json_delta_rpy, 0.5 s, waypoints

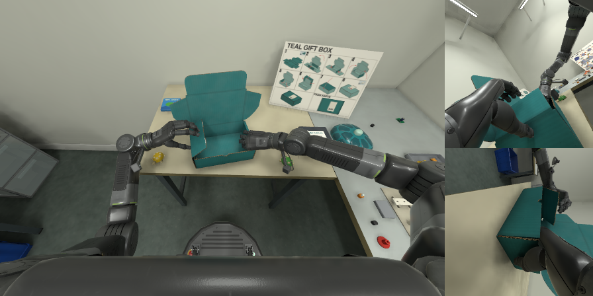R 493 -114 26, 69 14 -71, -15 99 6, 4, tips 10 38 125, 21 56 123, 5 58 123, -13 58 122, -28 59 109. L 437 115 115, 18 -86 -48, -10 47 -88, 74, tips 15 2 125, 21 -85 126, 4 -89 126, -12 -85 122, -27 -86 109. Base. Head 0 52. Camera 88 0 557, 57 0 -82, 0 -100 0

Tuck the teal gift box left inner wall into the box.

{"right": {"position": {"x": -0.6, "y": -1.5, "z": -12.8}, "rotation": {"roll": 0.3, "pitch": -1.5, "yaw": 0.0}, "grip": 0.00, "thumb": {"thumb_x": 9.4, "thumb_y": 38.6, "thumb_z": -19.4}, "index": {"index_x": -1.0, "index_y": -10.5, "index_z": -4.0}, "middle": {"middle_x": -0.4, "middle_y": -3.3, "middle_z": -1.7}, "ring": {"ring_x": 1.1, "ring_y": -4.9, "ring_z": -1.4}, "little": {"little_x": 0.4, "little_y": -2.1, "little_z": -0.1}}, "left": {"position": {"x": 0.7, "y": 2.2, "z": -7.5}, "rotation": {"roll": 1.4, "pitch": 0.4, "yaw": -0.3}, "grip": 0.68, "thumb": {"thumb_x": 0.1, "thumb_y": -6.2, "thumb_z": 0.4}, "index": {"index_x": 0.0, "index_y": 2.2, "index_z": 0.0}, "middle": {"middle_x": 0.0, "middle_y": 1.8, "middle_z": 0.0}, "ring": {"ring_x": 0.0, "ring_y": 2.7, "ring_z": 0.0}, "little": {"little_x": 0.1, "little_y": 1.4, "little_z": 0.2}}, "base": {"forward": 0.1, "left": -0.1, "turn_left": 0.0}}
